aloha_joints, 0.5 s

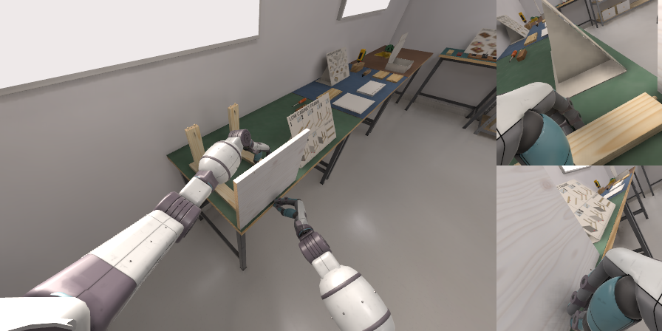R joints -2 25 -20 112 -12 -24 107, 569 -116 828, 53 73 -43, 81 -59 -1, 0, tips 21 51 153, 34 64 155, 9 63 154. L joints 55 4 -34 53 48 -59 -21, 835 -55 820, -10 -13 -99, -74 67 -1, 54, tips 23 -22 153, 33 -97 154, 10 -95 153. Torso joints 556. Base. Head 2 46. Camera 123 3 1538, 70 3 -72, 4 -100 0
[0.960, 0.075, -0.586, 0.927, 0.835, -1.033, -0.371, 0.45, 0.023, -0.022, 0.153, 0.033, -0.097, 0.154, 0.010, -0.095, 0.153, -0.043, 0.445, -0.355, 1.952, -0.201, -0.422, 1.867, 0.00, 0.021, 0.051, 0.153, 0.034, 0.064, 0.155, 0.009, 0.063, 0.154, 0.556, 0.000, 0.000, 0.000, 0.036, 0.802]

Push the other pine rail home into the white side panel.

[0.962, 0.078, -0.584, 0.936, 0.838, -1.049, -0.365, 0.33, 0.024, -0.051, 0.146, 0.032, -0.081, 0.152, 0.009, -0.081, 0.150, -0.041, 0.445, -0.354, 1.956, -0.201, -0.424, 1.867, 0.00, 0.021, 0.052, 0.152, 0.034, 0.064, 0.154, 0.009, 0.062, 0.154, 0.555, 0.000, 0.000, 0.000, 0.037, 0.802]
